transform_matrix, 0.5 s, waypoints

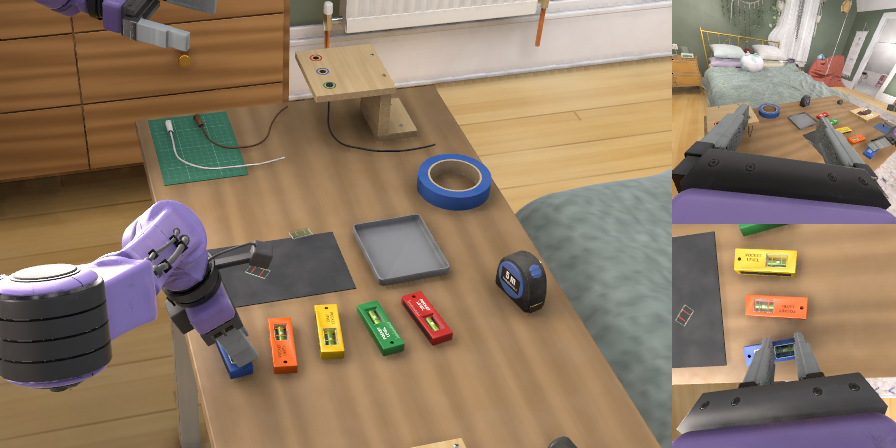R 467 -165 31, 40 4 -91, 10 -99 0, 29. L 497 282 241, 85 -52 -10, -53 -85 -5, 94. Camera 282 -1146 1038, 23 74 -63, 96 -27 4
right matrix: 0.909 0.100 0.405 0.467 0.091 -0.995 0.041 -0.165 0.407 -0.001 -0.913 0.031; gripper: 0.029
left matrix: 0.060 -0.527 0.848 0.497 -0.092 -0.849 -0.521 0.282 0.994 -0.047 -0.100 0.241; gripper: 0.094

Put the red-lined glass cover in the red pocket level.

right matrix: 0.907 0.122 0.404 0.470 0.111 -0.993 0.050 -0.159 0.407 0.000 -0.913 0.036; gripper: 0.044
